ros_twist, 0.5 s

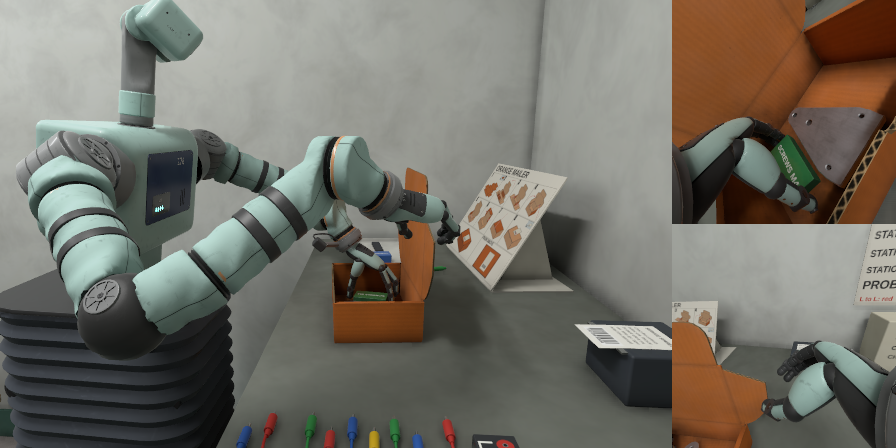R 592 -183 215, 11 73 -68, 99 -12 3, 35, tips 13 15 104, 17 63 105, 3 63 105. L 503 69 18, 0 0 -100, -99 12 0, 77, tips 13 5 104, 18 -85 105, 4 -84 105. Base. Camera 537 -852 368, -12 97 -20, 99 12 0

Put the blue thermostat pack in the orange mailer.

right_twist: {linear: {x: 0.000, y: 0.000, z: 0.000}, angular: {x: 0.00, y: 0.00, z: 0.00}}
right_gripper: {position: 0.036}
right_thumb: {thumb_x: 0.000, thumb_y: 0.000, thumb_z: 0.000}
right_index: {index_x: 0.000, index_y: 0.000, index_z: 0.000}
right_middle: {middle_x: 0.000, middle_y: 0.000, middle_z: 0.000}
left_twist: {linear: {x: 0.000, y: 0.000, z: 0.061}, angular: {x: 0.00, y: 0.00, z: 0.00}}
left_gripper: {position: 0.078}
left_thumb: {thumb_x: 0.000, thumb_y: 0.000, thumb_z: 0.000}
left_index: {index_x: 0.000, index_y: 0.000, index_z: 0.000}
left_middle: {middle_x: 0.000, middle_y: 0.000, middle_z: 0.000}
cmd_vel: {linear: {x: 0.000, y: 0.000}, angular: {z: 0.000}}
